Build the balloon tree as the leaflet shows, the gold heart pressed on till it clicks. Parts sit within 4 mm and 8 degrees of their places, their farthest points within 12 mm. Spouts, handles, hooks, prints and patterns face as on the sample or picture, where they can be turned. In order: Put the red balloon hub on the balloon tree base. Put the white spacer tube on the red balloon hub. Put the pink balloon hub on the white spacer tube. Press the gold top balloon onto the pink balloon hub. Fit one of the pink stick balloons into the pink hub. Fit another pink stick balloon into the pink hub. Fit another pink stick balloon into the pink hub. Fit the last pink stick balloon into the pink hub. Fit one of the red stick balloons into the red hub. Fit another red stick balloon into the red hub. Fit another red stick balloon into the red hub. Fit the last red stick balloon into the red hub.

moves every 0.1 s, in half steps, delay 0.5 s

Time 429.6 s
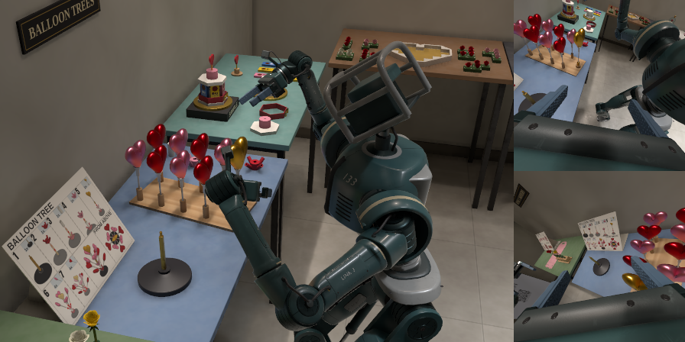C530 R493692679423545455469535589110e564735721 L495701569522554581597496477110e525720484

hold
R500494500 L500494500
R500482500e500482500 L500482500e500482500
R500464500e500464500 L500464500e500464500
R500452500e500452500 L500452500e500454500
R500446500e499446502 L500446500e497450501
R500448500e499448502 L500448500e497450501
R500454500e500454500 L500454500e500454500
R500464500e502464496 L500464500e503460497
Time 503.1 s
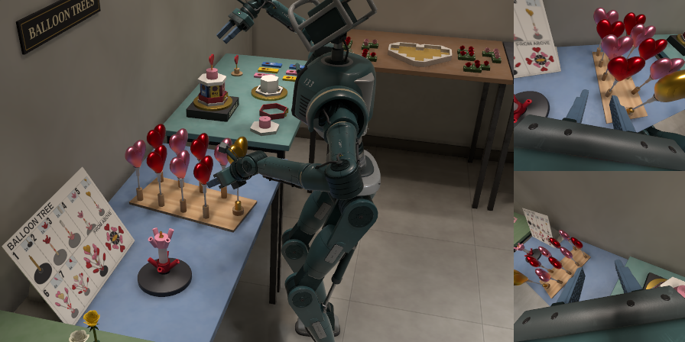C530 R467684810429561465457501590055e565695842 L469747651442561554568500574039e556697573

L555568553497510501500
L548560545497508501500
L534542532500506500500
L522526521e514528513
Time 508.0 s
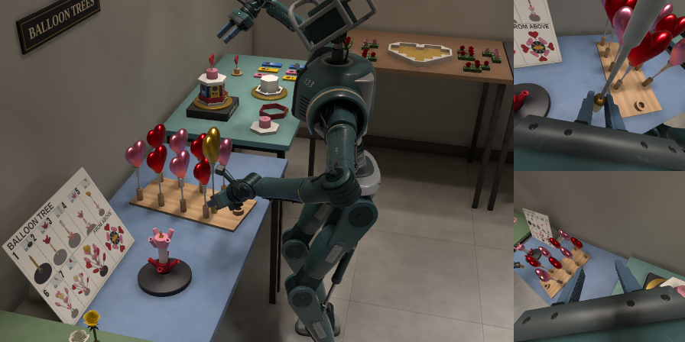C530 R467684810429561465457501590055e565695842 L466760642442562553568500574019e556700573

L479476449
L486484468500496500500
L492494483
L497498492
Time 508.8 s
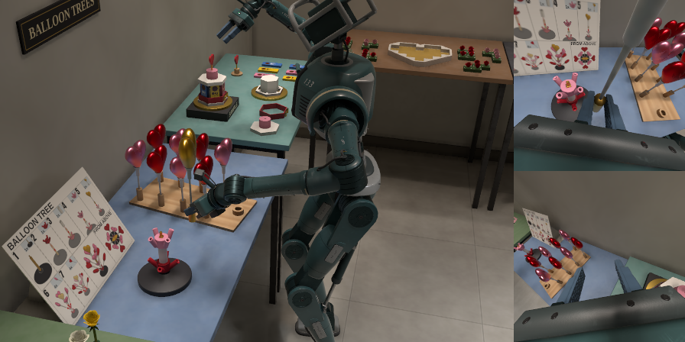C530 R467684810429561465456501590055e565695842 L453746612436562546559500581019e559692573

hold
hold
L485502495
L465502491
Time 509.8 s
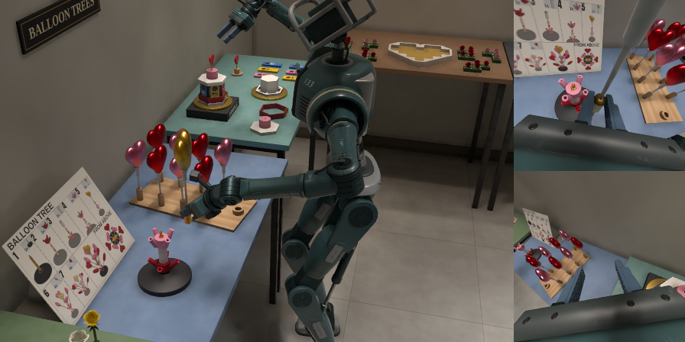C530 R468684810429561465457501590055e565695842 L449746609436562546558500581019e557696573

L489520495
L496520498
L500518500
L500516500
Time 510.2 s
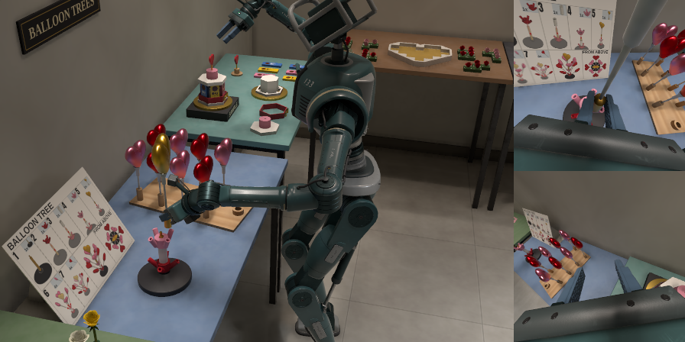C530 R467684810429561465457501590055e565695842 L434747605436562546558499581019e545709577

L500510500500500500508
hold
hold
hold
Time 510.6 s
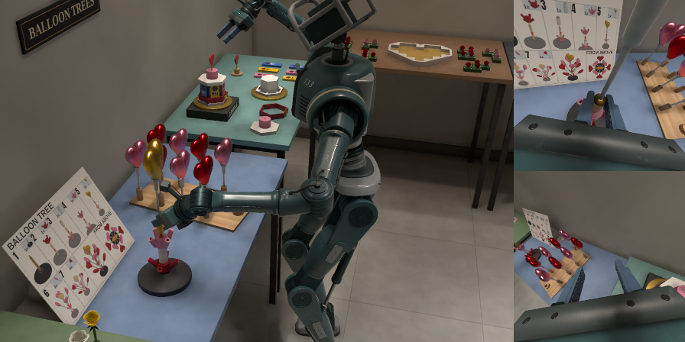C530 R467684810429561465456501590055e565695842 L431751604436562546558500581020e541713578

hold
L500510500500500500490
L500522500
L500530500
L502538501
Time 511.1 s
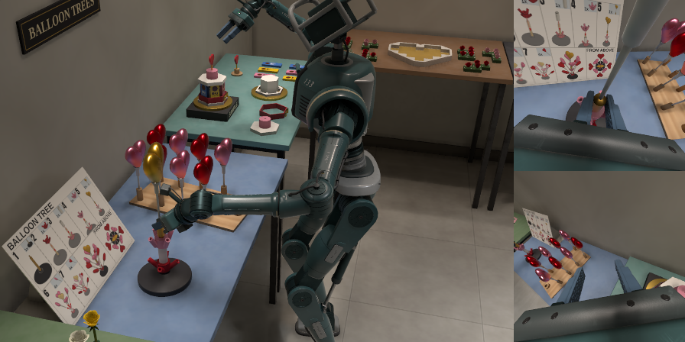C530 R467684810429561465457501590055e565695842 L431753604436562546558499581021e541714579

L500550500
L500558500499500497500
hold
hold
L500542500
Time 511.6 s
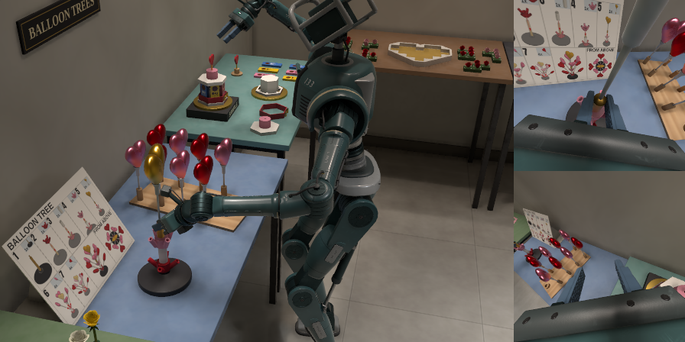C530 R468684810429561465456501590055e565695842 L431755604435561546558500581020e541715579

L500526500
L500512500
L500498500
L500494500
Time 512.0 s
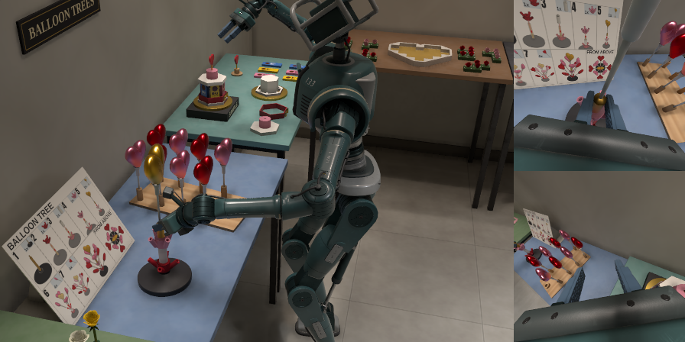C530 R469684811429561465456501590055e565695842 L431755604433558547558501582020e542716579

hold
hold
hold
hold
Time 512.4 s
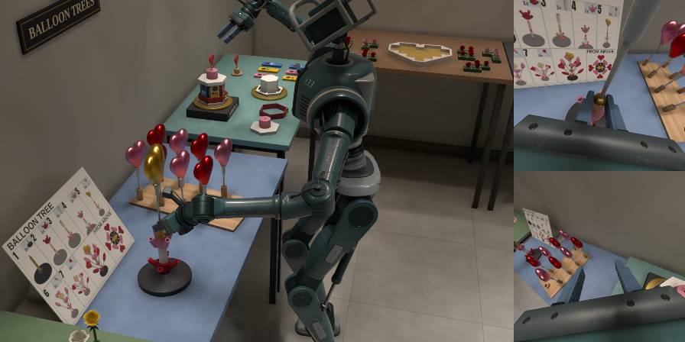C530 R468684810429561465457501590055e565696842 L431755604434559546558500582020e542715579

L500496500501500498521
L500500500
hold
hold
L503504499498500499500
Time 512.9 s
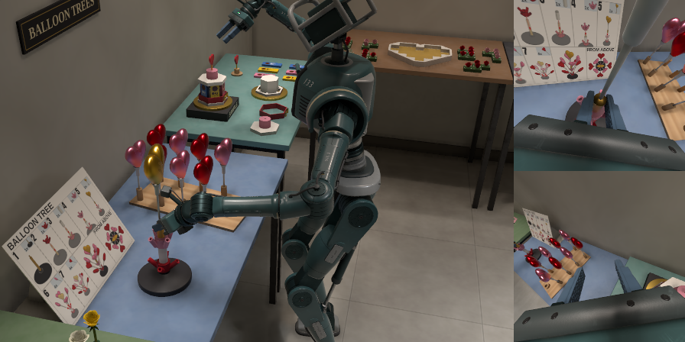C530 R467684810429561465457501590055e565695842 L431755604435561546558500582020e541714579

hold
hold
hold
hold
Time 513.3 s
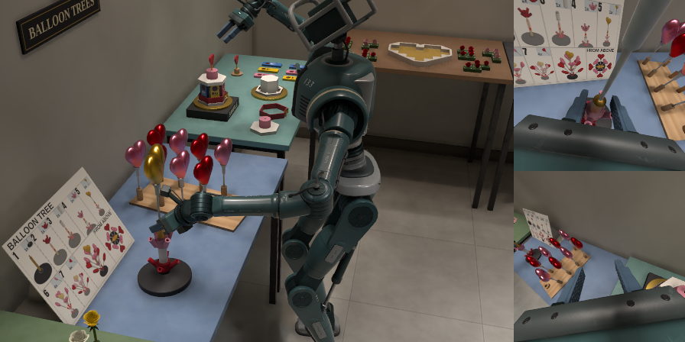C530 R467684810429561465457501590055e565695842 L431754604436561546558499582041e541714579

hold
L510490491
L523478484
L537462481500502500500
L547452488500506500514
L555436505500512500500
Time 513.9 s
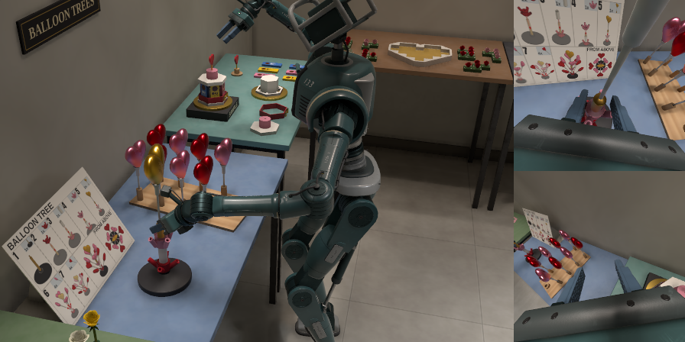C530 R467684810429561465457501590055e565695842 L431755604436561546558500582041e541714579

L559426524501518498500
L563416537498522499500
L562416543498524499500
L561416549500526500500
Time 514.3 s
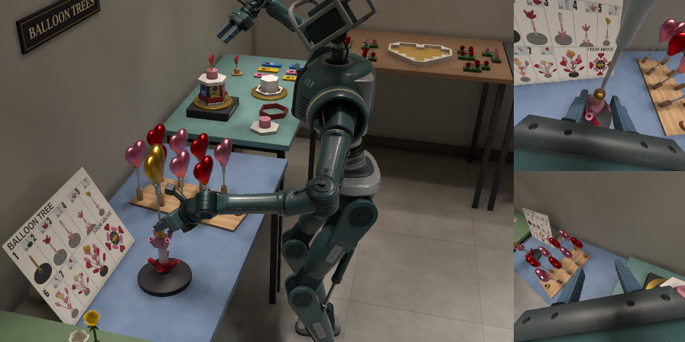C530 R467684810429561465456501590055e565695842 L434752602436561546558500582041e546710577

L557418554501526498500
L550418564499528497500
L544422572498532499500
L539426581500534500500
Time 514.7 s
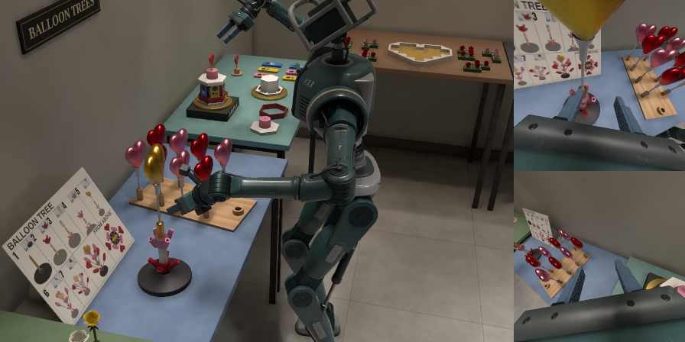C530 R467684810429561465457501590055e565695842 L447735605441562552567500574055e555697573

L532430584500534500500e446554504
L526434590498532499500e420558513
L520438592498532499500
L516444597498534499500
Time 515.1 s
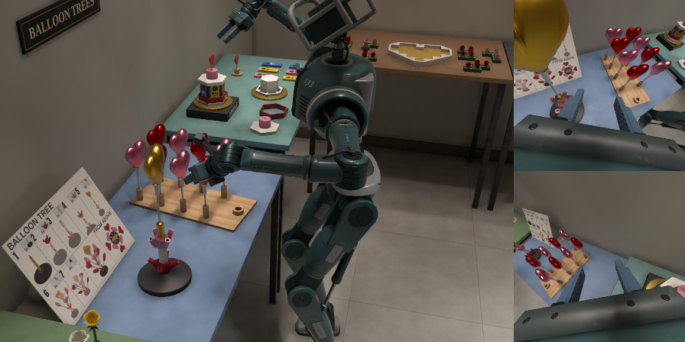C530 R467684810429561465457501590055e565695842 L458720615451563561578500563055e560689573

L511450599498536499500
L504462600498538499500
L494482598500538500500
L479512591500538500500
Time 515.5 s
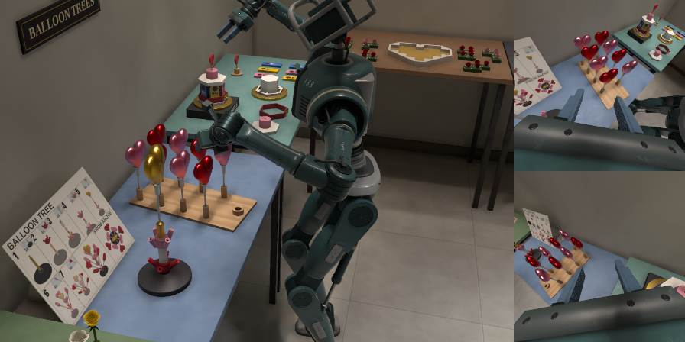C530 R467684810429561465457500590055e565695842 L467702635469564571592501539055e549698574

L464538580498536499500
L454562565498532499500
L448576547500526500500
L446590533500520500500
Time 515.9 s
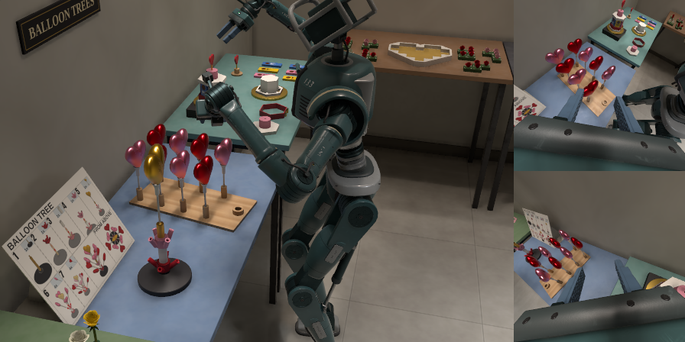C530 R467684810429561465457500590055e565695842 L470692655489565575599501514055e525704583

L444592523500516500500
L444594517500514500500
L445594515500514500500
L446594513499514502500
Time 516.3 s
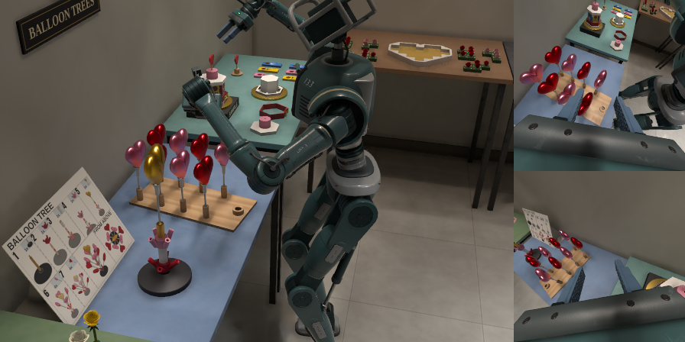C530 R467684810429561465457501590055e565695842 L463698673509566574599500487055e507708597

L444592512499512502500
L449586512497512501500
L453578512497510501500
L465554509499508502500
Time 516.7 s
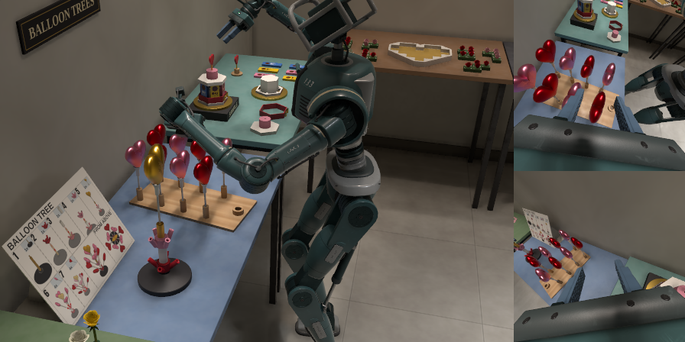C530 R467684810429561465457501590055e565695842 L451718678520566573597500474055e501714608

L479534504
L488516501500502500500
L493508501
L497504501
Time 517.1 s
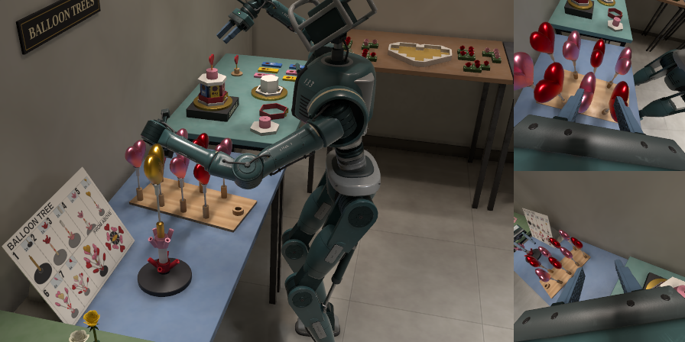C530 R467684810429561465457500590055e565695842 L440737681527566570593500464055e495717619

hold
hold
hold
hold
